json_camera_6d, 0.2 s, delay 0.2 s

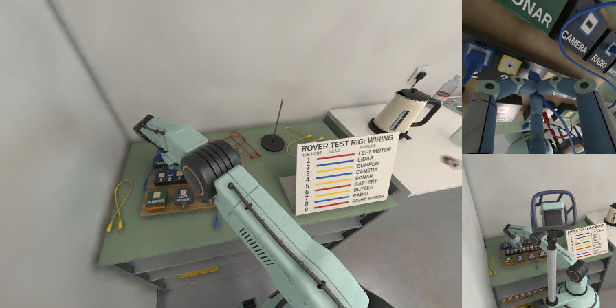R -197 61 791, 33 58 74, 93 -32 -16, 4, tips 0 -12 136, 9 0 132, -8 0 132. Base. Camera 1554, 0 -68 -73
{"arm": {"position": [-0.197, 0.061, 0.791], "rotation": [-0.142, -0.749, 0.647, 0.935, -0.317, -0.161], "gripper": 0.004, "thumb": [0.000, -0.012, 0.136], "index": [0.009, 0.000, 0.132], "middle": [-0.008, 0.000, 0.132]}, "base": [0.000, 0.000, 0.000]}

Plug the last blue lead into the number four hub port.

{"arm": {"position": [-0.196, 0.070, 0.802], "rotation": [-0.143, -0.747, 0.650, 0.934, -0.318, -0.161], "gripper": 0.000, "thumb": [0.000, -0.012, 0.135], "index": [0.005, -0.001, 0.130], "middle": [-0.004, -0.001, 0.131]}, "base": [0.000, 0.000, 0.000]}
